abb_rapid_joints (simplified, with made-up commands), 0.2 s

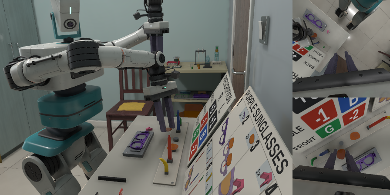R joints 104 9 -104 87 -88 82 106, 499 -16 52, 19 -9 -98, -49 -87 -1, 34. L joints 115 41 -76 101 -64 115 -57, 388 191 271, 0 0 -100, -82 57 0, 29. Torso joints 313. Base. Camera 784 -831 438, -39 87 -29, 92 39 -6
T_ROB_R: MoveAbsJ [103.6,9.2,-104.2,86.7,-88.0,81.6,105.7], v10, fine, tool0;
T_ROB_R: g_MoveTo 34.0;
T_ROB_L: MoveAbsJ [114.7,41.5,-75.5,101.0,-63.8,115.2,-56.7], v10, fine, tool0;
T_ROB_L: g_MoveTo 29.4;
Set_torso [313.0];
Set_base [0.0,0.0,0.0];

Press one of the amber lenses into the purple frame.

T_ROB_R: MoveAbsJ [103.4,11.6,-103.4,89.7,-88.1,80.4,98.1], v60, fine, tool0;
T_ROB_R: g_MoveTo 31.0;
Set_base [-0.1,0.0,0.0];
